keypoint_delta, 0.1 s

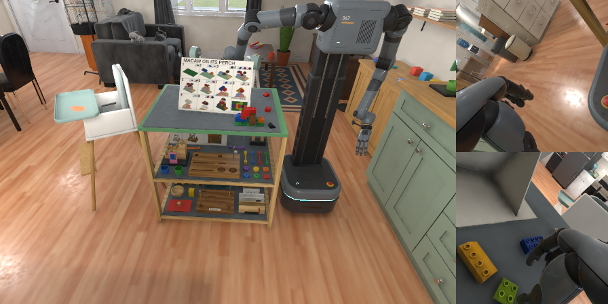R -61 661 1707, 1 100 0, -92 0 -39, 27, tips 17 16 124, 26 76 125, 6 44 75, -13 40 66. L 904 985 1413, 14 97 -20, 53 9 84, 96, tips 17 13 122, 29 -106 123, 6 -107 125, -18 -107 121. Base. Camera 1520, 1 59 81, 100 -2 0

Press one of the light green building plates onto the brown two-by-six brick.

R514502497499500494504501506t500500501i500500500m500500500r500500500 L500500500i500500500m500500500 B500500500
